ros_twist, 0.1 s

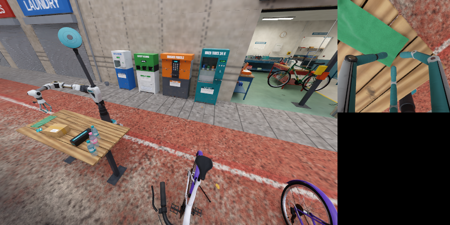R 575 -398 108, 0 0 -100, -97 -24 0, 36, tips 0 -24 199, 21 12 199, -21 12 199. Base. Camera 1321 1812 1046, -79 -28 -54, -34 94 1

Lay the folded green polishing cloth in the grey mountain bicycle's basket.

twist: {linear: {x: 0.002, y: 0.001, z: -0.117}, angular: {x: 0.00, y: 0.00, z: -0.05}}
gripper: {position: 0.040}
thumb: {thumb_x: 0.000, thumb_y: -0.010, thumb_z: 0.000}
index: {index_x: 0.009, index_y: 0.005, index_z: 0.000}
middle: {middle_x: -0.009, middle_y: 0.005, middle_z: 0.000}
cmd_vel: {linear: {x: 0.000, y: 0.000}, angular: {z: 0.00}}
